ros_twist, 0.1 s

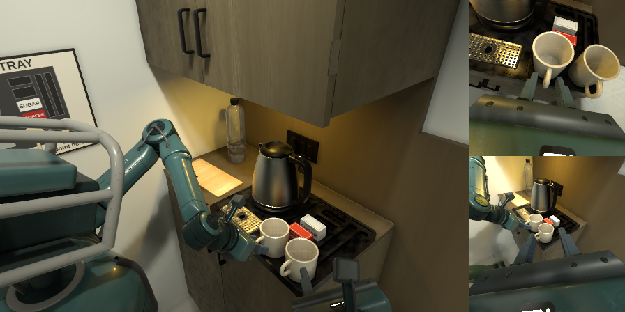R 394 -202 239, 55 77 -33, 83 -46 30, 46. L 441 37 65, 73 7 -68, 9 -100 -1, 35. Base. Camera 125 -399 629, 45 75 -49, 84 -53 -5

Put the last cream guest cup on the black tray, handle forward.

right_twist: {linear: {x: 0.000, y: 0.000, z: 0.000}, angular: {x: 0.00, y: 0.00, z: 0.00}}
right_gripper: {position: 0.046}
left_twist: {linear: {x: -0.085, y: 0.000, z: 0.080}, angular: {x: 0.00, y: 0.00, z: 0.00}}
left_gripper: {position: 0.036}
cmd_vel: {linear: {x: 0.000, y: 0.000}, angular: {z: 0.00}}
